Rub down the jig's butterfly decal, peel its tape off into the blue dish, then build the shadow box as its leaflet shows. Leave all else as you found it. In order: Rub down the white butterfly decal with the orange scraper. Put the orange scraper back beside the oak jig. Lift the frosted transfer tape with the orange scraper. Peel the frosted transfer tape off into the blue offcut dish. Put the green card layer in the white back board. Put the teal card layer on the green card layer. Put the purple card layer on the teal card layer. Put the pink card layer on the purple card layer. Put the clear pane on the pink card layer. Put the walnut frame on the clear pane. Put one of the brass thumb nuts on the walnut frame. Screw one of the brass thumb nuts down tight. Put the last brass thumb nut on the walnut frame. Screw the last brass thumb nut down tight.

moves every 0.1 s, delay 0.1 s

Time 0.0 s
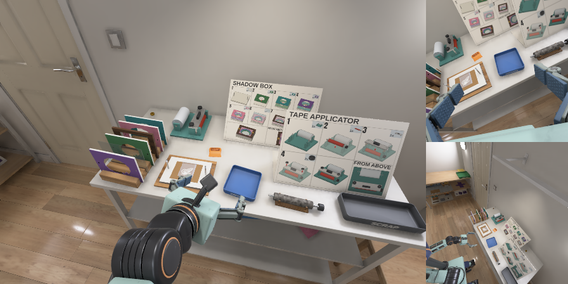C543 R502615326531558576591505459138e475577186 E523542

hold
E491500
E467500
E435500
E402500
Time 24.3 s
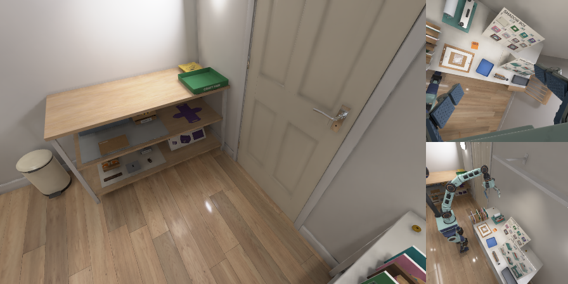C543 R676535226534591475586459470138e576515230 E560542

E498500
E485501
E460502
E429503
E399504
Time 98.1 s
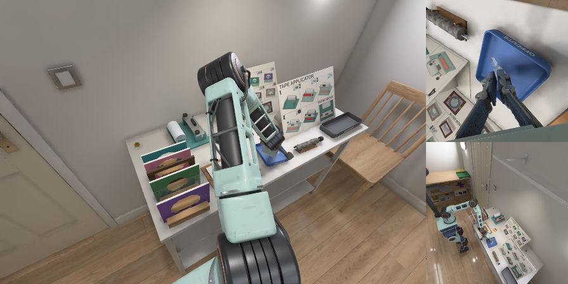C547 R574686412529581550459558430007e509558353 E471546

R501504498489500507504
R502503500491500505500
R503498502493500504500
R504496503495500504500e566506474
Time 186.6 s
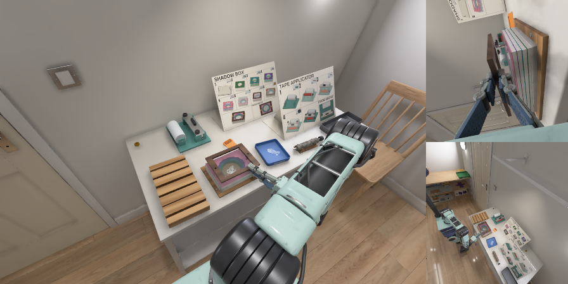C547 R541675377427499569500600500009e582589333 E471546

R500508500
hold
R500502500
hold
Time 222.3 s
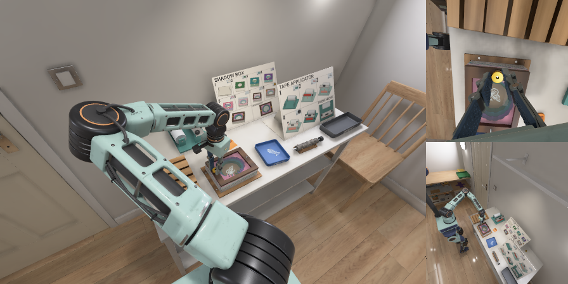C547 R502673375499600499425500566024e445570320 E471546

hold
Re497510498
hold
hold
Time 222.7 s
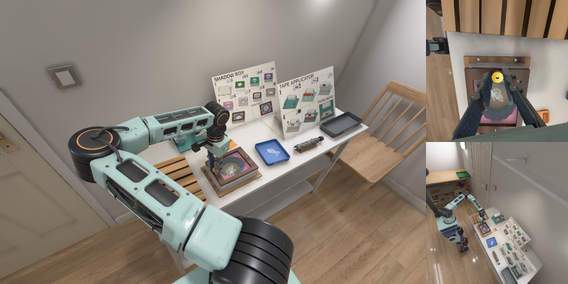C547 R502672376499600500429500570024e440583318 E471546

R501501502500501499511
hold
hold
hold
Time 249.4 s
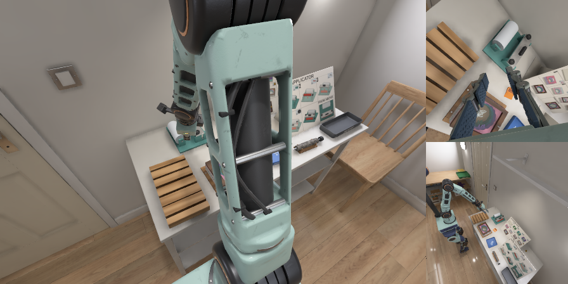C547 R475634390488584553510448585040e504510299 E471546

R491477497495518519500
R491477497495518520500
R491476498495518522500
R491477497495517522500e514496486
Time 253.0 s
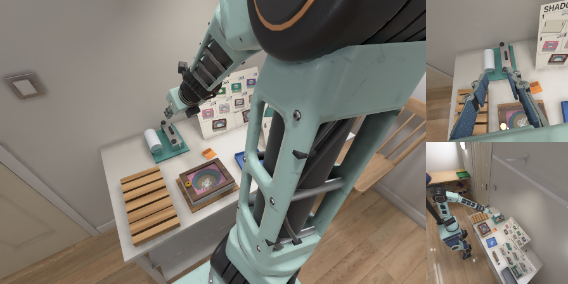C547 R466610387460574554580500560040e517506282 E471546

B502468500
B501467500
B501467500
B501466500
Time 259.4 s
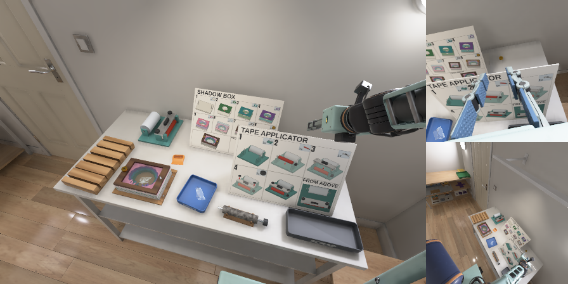C547 R585610366509574566599500486040e550506255 E516546

hold
hold
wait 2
R506503521502496505500e540507506
R513508540504493509500
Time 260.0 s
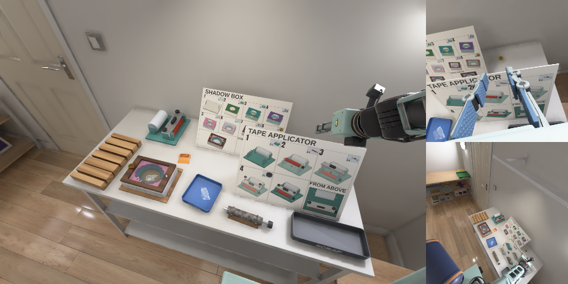C547 R589610364511574566599500484040e551506254 E517546

R517519544500492511500
R512523538496492510500
R507527535492493507500
R511532536489494504500
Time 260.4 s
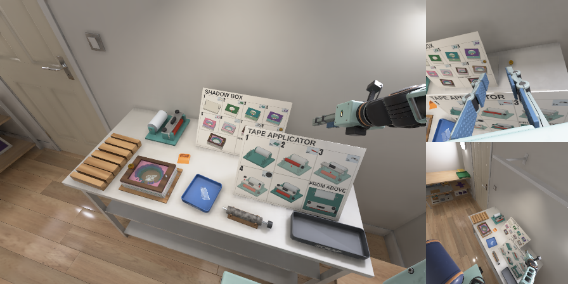C547 R593616381492575566599515495040e576514266 E517546

R510536537488495501500
R508537536487497499500
R506537535486499496500e496535557
R505538533485500492500e488537555
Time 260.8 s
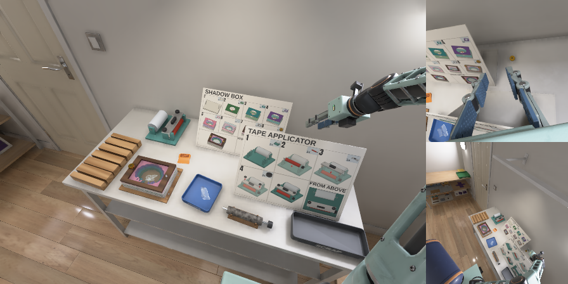C547 R598631397484585550598518500040e582528291 E517546

R504540530487501491500
R503544528489502491500
R502547523492502492500
R500547519495502494500
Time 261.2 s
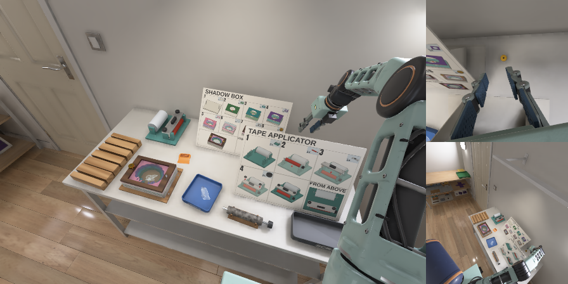C547 R600649410495595530600507497040e577546314 E517546

R500535512498501496500
R501516506
hold
hold
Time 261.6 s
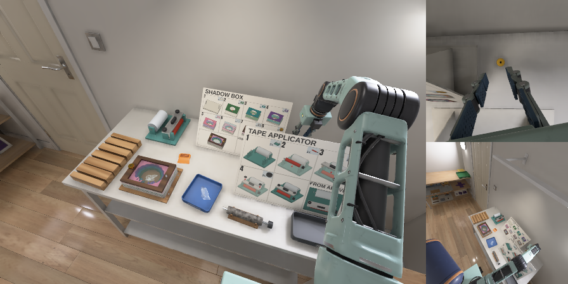C547 R600664415501597525600500496040e573559323 E517546

R500502500
R501515505
R503529509
R504535512
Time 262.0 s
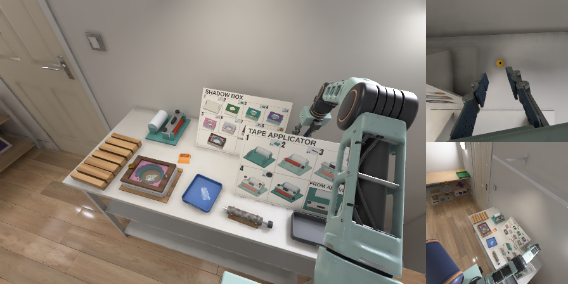C547 R601666417501597526600500496040e574561324 E517546

R504535512
R503533510
R503531509
R502525507
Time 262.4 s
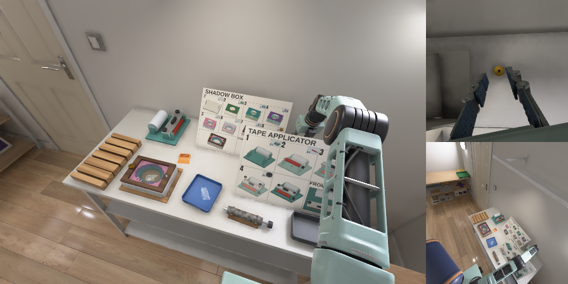C547 R602681421501597525600500496040e575577329 E517546

R500518504
R500509502
R500503501
hold
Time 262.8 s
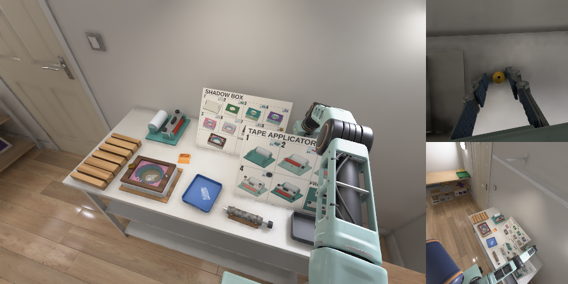C547 R603689423501597526600500496040e575586330 E517546

hold
R501502501500500500496
R501503501
R501503501500500500475
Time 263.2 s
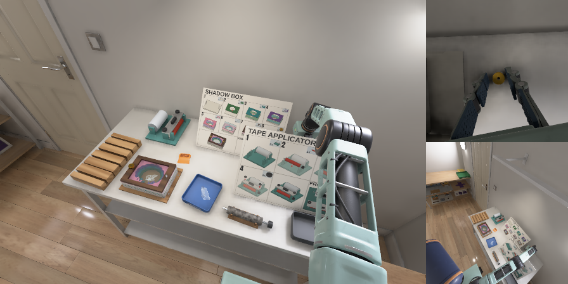C547 R603690423501597526600500496036e575586330 E517546

hold
hold
hold
hold
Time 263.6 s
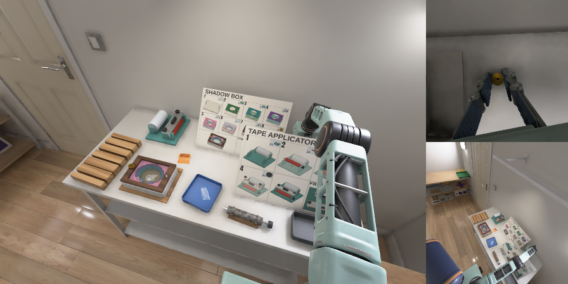C547 R603690424501597526600500496024e575588330 E517546

hold
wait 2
R500486499
R500471496
R500457491
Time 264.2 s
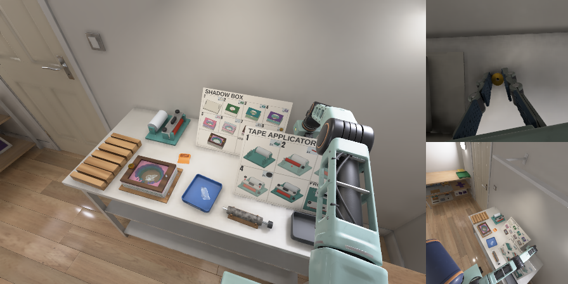C547 R603686423501596526600500496024e575585330 E517546

R500452486e502452487
R500449484e501452484
R499449484e498456483
R500449485499500500500e497460482
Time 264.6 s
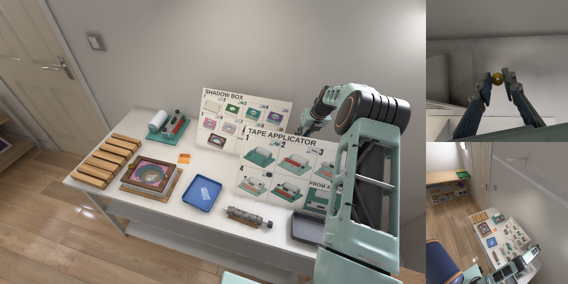C547 R603665417501596527600500496024e575564325 E517546

R500447485
R499445485
R498445484
R495448482500499500500
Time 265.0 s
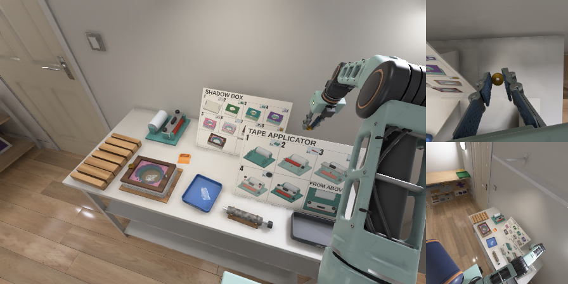C547 R603642411501596527600500496024e573547316 E517546

R490452478501498500500
R483456473503496501500
R476459470504494501500
R472464468503493501500
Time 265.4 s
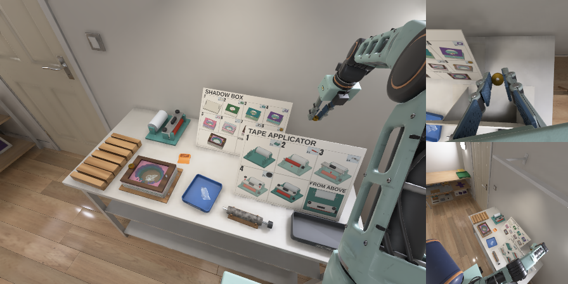C547 R597621400500595531600500500024e568530303 E517546

R469468468502493501500
R460478470499493502500
R450487472495493502500e483484476
R444495478493493503500e485490485
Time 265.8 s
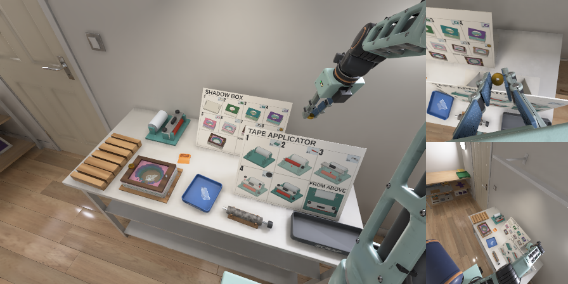C547 R581610386496594532599501510024e560516286 E517546

R441498482493492503500e486493491
R441502486493492503500
R440506488494491503500
R442511491495491503500
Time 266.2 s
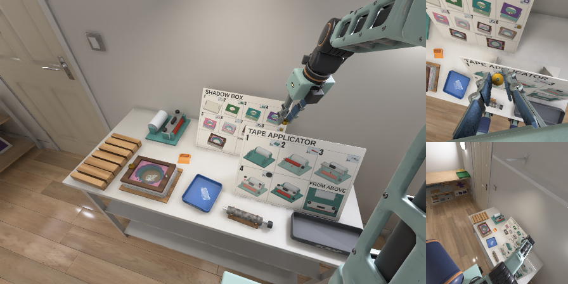C547 R556609378489597522597506522024e553512281 E517546

R442515492496492502500
R442519493497493502500
R443521494497493501500
R446523495498493501500
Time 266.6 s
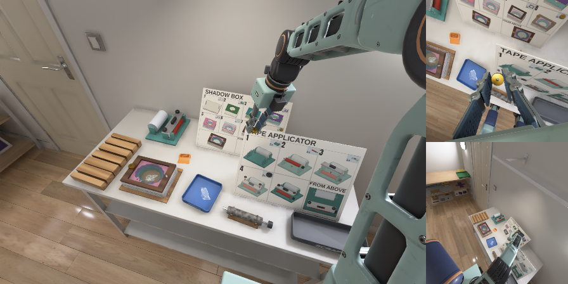C547 R531616374485598515594510533024e548513283 E517546

R447524496499493501500
R445526495500493500500
R446526496501494500500
R445528496501494500500e469509514
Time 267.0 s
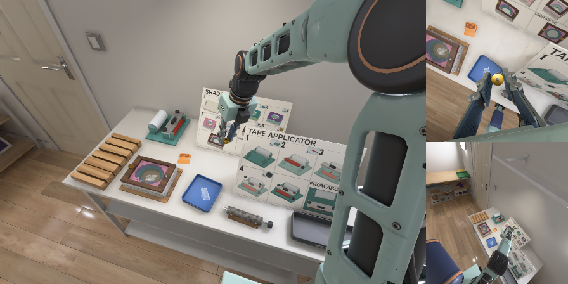C547 R508627372484598512590510542024e542516290 E517546

R447528497502494499500e458510511
R446528496503494499500e454511507
R449528496503495499500e454513504
R450528496504495499500e452515502
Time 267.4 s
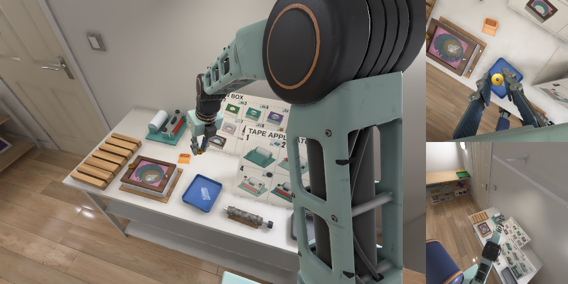C547 R484640370484598512586508550024e526520295 E517546

R450529495504494499500e451517498
R450531495505494500500e449520495
R451534495505495500500e449524494
R454538495505496499500e452528494
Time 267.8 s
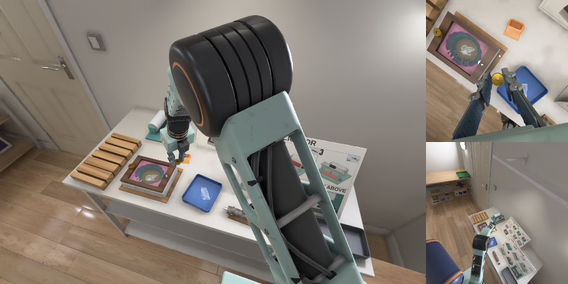C547 R462654368484597516582504557024e504528295 E517546

R462538495505496499500e462528497
R478524497
R494508499
hold
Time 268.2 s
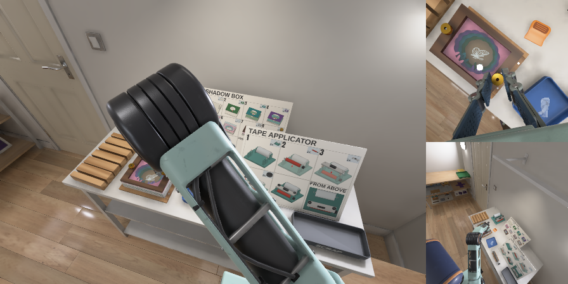C547 R450666366484597521579500561024e488539293 E517546

hold
R507500497
R514500496
R511499497
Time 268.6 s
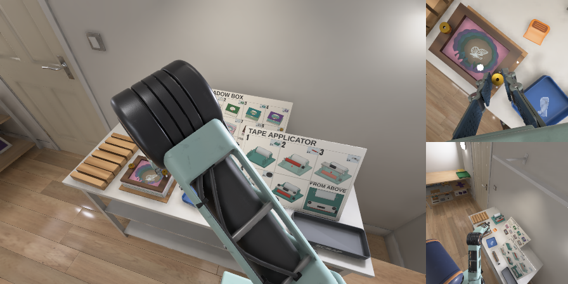C547 R452666365484596521579500561024e489538294 E517546

hold
R500500500500500499500
hold
hold
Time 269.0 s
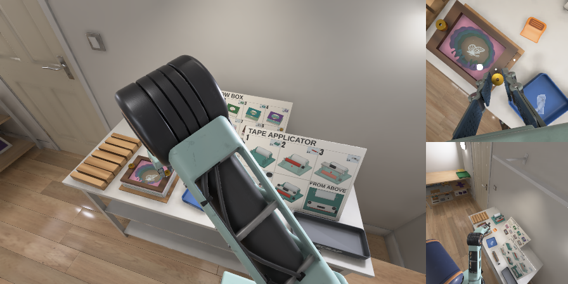C547 R453666365484597521579500561024e490537294 E517546

hold
hold
R497505503
R494510507
R492512508
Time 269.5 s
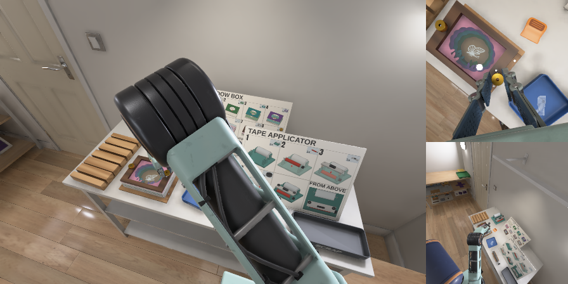C547 R452668366484597521579500561024e489538294 E517546

R493510507
R496507504
R499504501
R500503500
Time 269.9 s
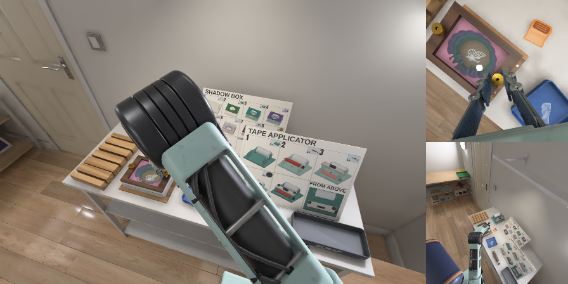C547 R450672368484597521579500561024e487543297 E517546

R500504499
R500504500
R500504500
R500504500
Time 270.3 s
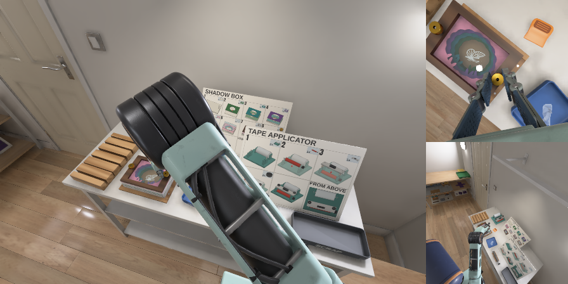C547 R450673368484597521579500561024e487544297 E517546

R500504500
hold
hold
R500501499499500500516
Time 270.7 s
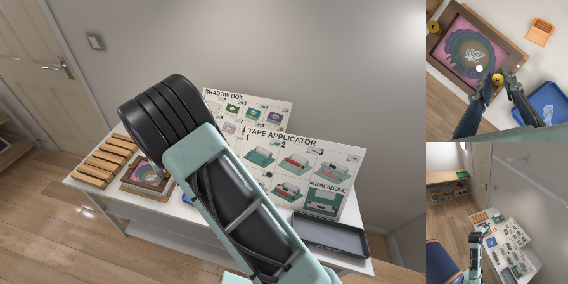C547 R450674368484596521579500561024e486544298 E517546

R500500499
hold
hold
hold
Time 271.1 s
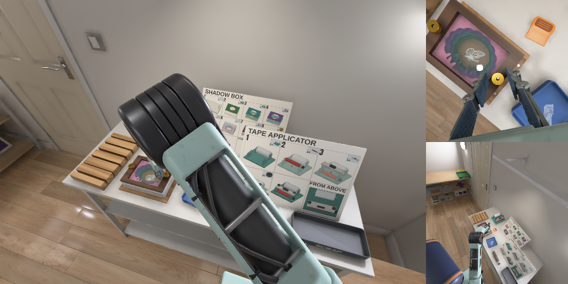C547 R450674368484597520579500561040e487544298 E517546

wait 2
R500493500499500499500
R501486499498496497500
R501483498499478493500
R502485498501459489500
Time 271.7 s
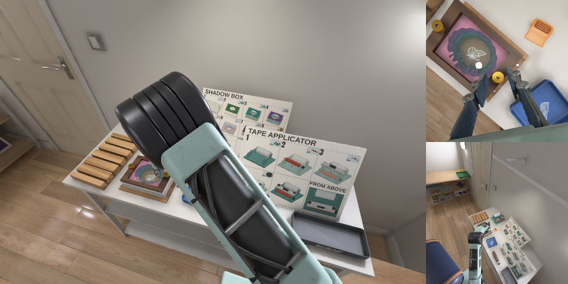C547 R450670368486597518575499566040e487543297 E517546

R501488499503450488500
R500491499503449489500
R499495500502448490500
R500499501501449491500
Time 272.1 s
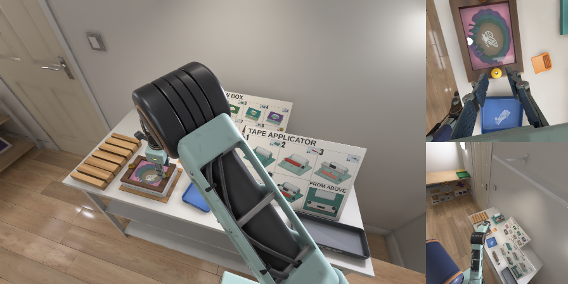C547 R451665367491599513508488599040e491541299 E517546

R500501501500448492500
R499500500500449492500
R500500500500449493500
R499501500500447494500
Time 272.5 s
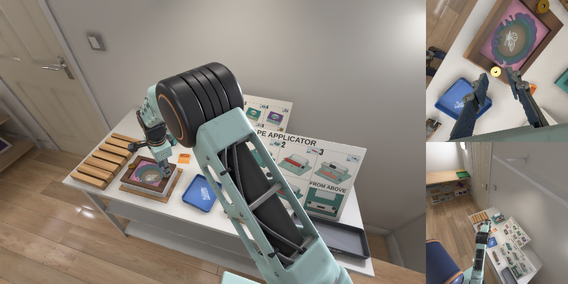C547 R450665367495600507434491574040e496543305 E517546

R500501501500448495500
R499500500499448495500
R500500500499448495500
R500501501499448496500
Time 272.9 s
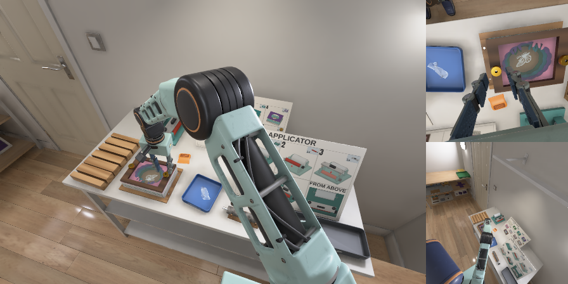C547 R450665368498600503400498504040e500546311 E517546

R500500501498449497500
R500500500499448498500
R500500500500448499500
R500501499500448499500
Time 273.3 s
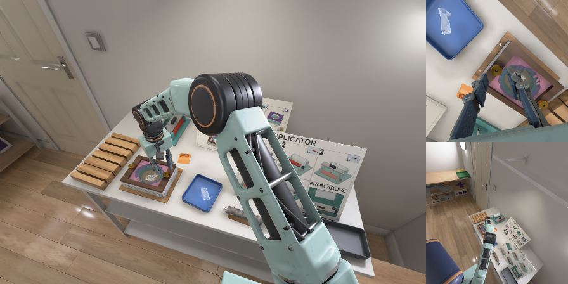C547 R450665368500600500428500431040e505550316 E517546

R500501500500448499500e514507511
R500501500500448499500
R500500500500448500500
R500500499500448500500
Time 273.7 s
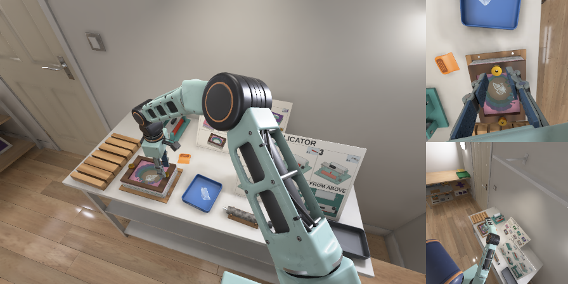C547 R450665368500600500499500400040e510553321 E517546

R500500500500447500500
R500501500500447499500
R500501500501448499500
R500500499501447500500
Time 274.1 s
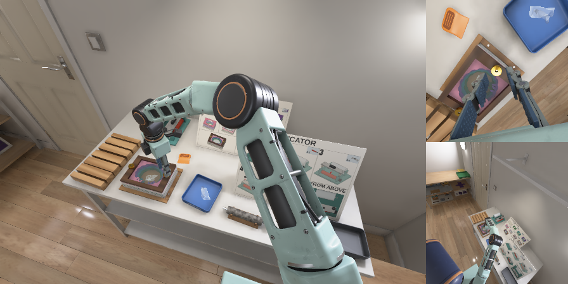C547 R450665368501600500572500430040e515556324 E517546

R501500499500448500500
R500500500500448500500
R500501501500447500500
R500501500500451499500e509511506
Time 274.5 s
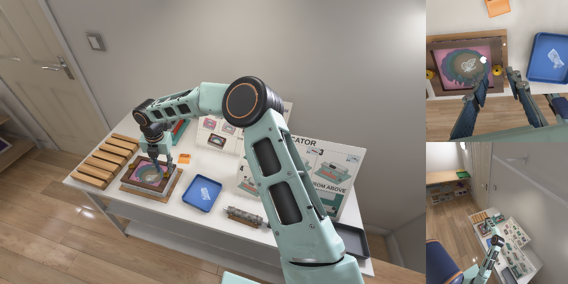C547 R450665368500600500600500502040e519559327 E517546

R500500500501470500500
hold
R500499500500499500500
hold
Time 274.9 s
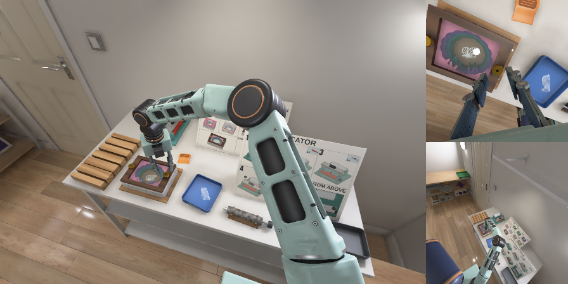C547 R450665368500600500592500539040e522562329 E517546

hold
R500508501500487500497
R500515502500474500500
R500518502500476500500
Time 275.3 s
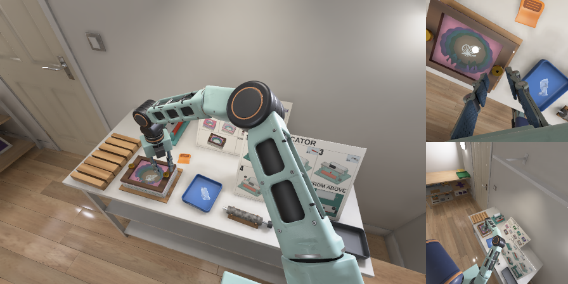C547 R450667368500600500586500551037e521563329 E517546

R500514502501484500475
R500508500501492500500
R500503500500498500500
hold
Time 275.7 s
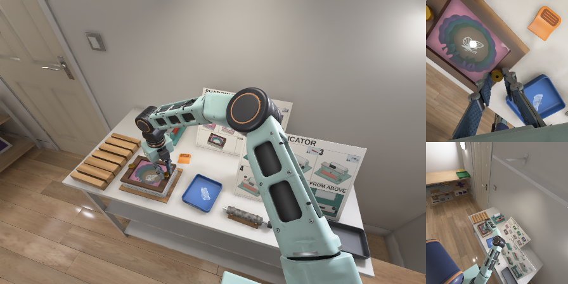C547 R450672369500600500573500568025e521568331 E517546

R500501500500504500500
R500501500500523500500
R500501500499544500500
R500501500499554501500
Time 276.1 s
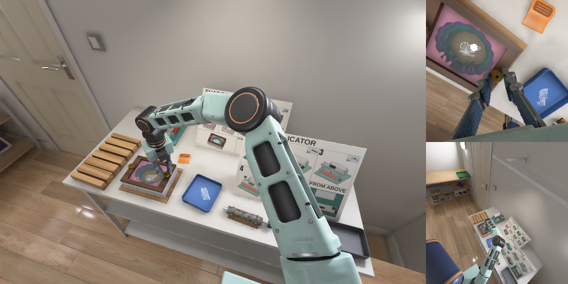C547 R450672369500600500588500548024e521567330 E517546

R500501500500555501500e494491495
R499501500500554500500
R499500500499555500500
R499500500500555501500
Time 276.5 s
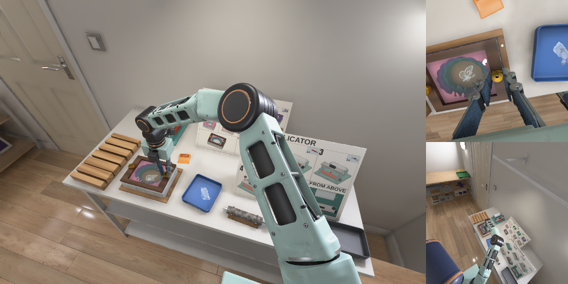C547 R450672369500600500595500467024e517563328 E517546

R499500500500555501500
R499500500500555501500
R499500501500554500500
R499500501500555500500
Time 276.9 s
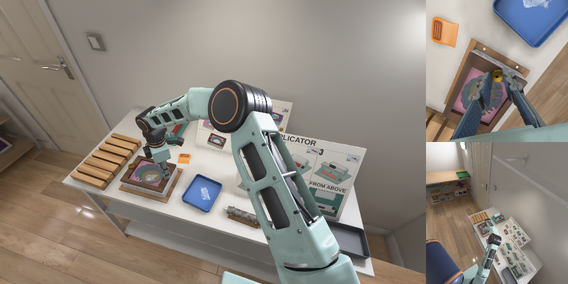C547 R450672369500600500538500408024e513559325 E517546

R499500501500554501500e491495494
R498500501500554501500
R498500501500555501500
R498500502500555501500
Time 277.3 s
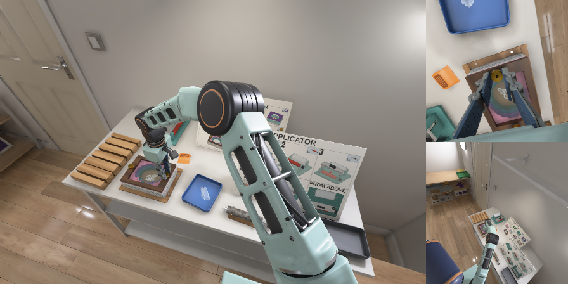C547 R450672368500600500457500410024e508556322 E517546

R498500502500551501500
R499500502500531501500
hold
hold
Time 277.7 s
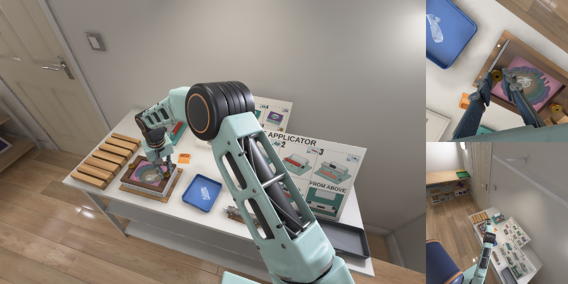C547 R450672368501600499414500450024e503554318 E517546

hold
R499500501500523501500
R500500500500546501500
R500500500500554501500
